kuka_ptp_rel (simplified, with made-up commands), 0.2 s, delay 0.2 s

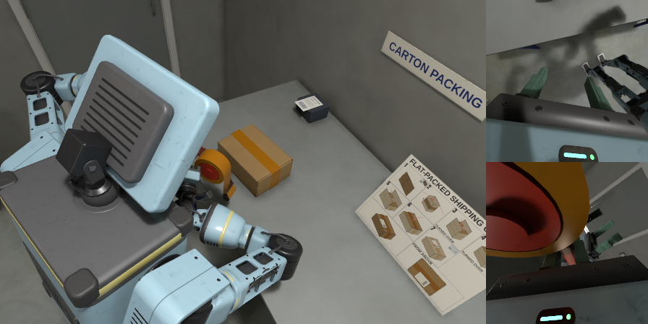R joints 71 12 -98 124 -44 -69 -153, 353 141 288, 71 67 23, -16 47 -87, 22. L joints 114 74 -98 127 94 -80 8, 372 309 228, 15 -14 -98, -70 -71 0, 70. Torso joints 505. Base. Camera -60 -457 1066, 49 43 -76, 68 -73 2

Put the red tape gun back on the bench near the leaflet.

R: PTP_REL {A1 -1.17, A2 0.38, A3 0.88, A4 -0.35, A5 -0.53, A6 -0.34, A7 1.87}
R: GRIP(0.0)
L: PTP_REL {A1 0.01, A2 -0.10, A3 0.01, A4 0.01, A5 -0.01, A6 -0.02, A7 0.11}
